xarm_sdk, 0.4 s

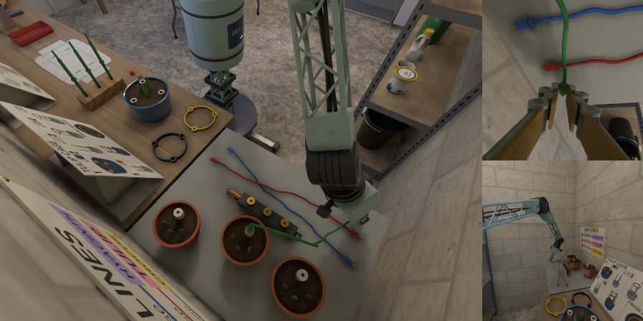R 944 -505 58, 41 27 -87, -84 49 -25, 15. Camera 793 -880 734, -31 42 -86, 82 58 -1
arm.set_servo_cartesian([944.3, -505.4, 57.8, -164.2, 25.4, -113.4])
arm.set_gripper_position(72)

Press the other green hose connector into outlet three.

arm.set_servo_cartesian([866.1, -532.6, 86.0, -158.7, 8.7, -107.6])
arm.set_gripper_position(2)
